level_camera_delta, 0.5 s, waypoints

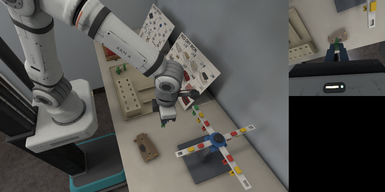R 55 518 299, 0 100 1, 10 1 -99, 13. Base. Camera 811, -3 78 62, 100 4 0

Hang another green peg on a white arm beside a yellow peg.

R555483395500476500487 B500500500
